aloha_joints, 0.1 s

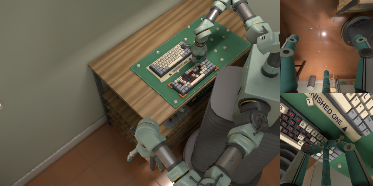R joints 99 61 -115 135 -126 90 -25, 343 -274 70, 0 -1 -100, -29 -96 1, 8, tips 0 -6 146, 14 6 146, -13 7 146. L joints 120 74 -105 107 -122 125 -100, 403 433 245, 0 0 -100, 0 -100 0, 142, tips 0 82 147, 71 -41 147, -71 -41 147. Torso joints 342. Base. Camera 257 825 1386, 21 -50 -84, -94 -34 -4
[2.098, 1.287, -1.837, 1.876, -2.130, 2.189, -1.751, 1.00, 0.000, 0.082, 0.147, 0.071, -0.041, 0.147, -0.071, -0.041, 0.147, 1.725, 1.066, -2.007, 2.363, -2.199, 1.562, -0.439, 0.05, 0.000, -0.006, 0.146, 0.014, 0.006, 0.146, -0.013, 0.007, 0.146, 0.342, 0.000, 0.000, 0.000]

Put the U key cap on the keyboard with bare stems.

[2.098, 1.287, -1.837, 1.876, -2.130, 2.189, -1.751, 1.00, 0.000, 0.082, 0.147, 0.071, -0.041, 0.147, -0.071, -0.041, 0.147, 1.751, 1.004, -2.046, 2.381, -2.189, 1.523, -0.765, 0.00, 0.000, -0.002, 0.144, 0.006, 0.004, 0.143, -0.005, 0.005, 0.143, 0.342, 0.000, 0.000, 0.000]
